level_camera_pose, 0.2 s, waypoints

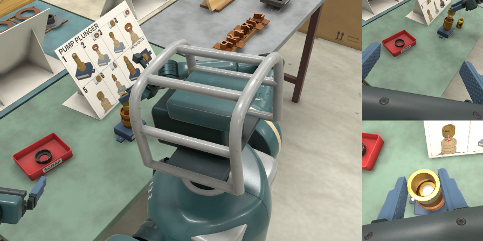R -196 856 1035, -71 65 27, 36 1 93, 42. L -358 652 521, 0 40 91, 99 15 -7, 110. Base. Camera 1027, -1 69 73, 100 1 0
R451714509429565527536501593042 L410663380500540591599515493110 B500500500

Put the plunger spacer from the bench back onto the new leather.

R451718509429565527536500593032 L411663380 B499500500
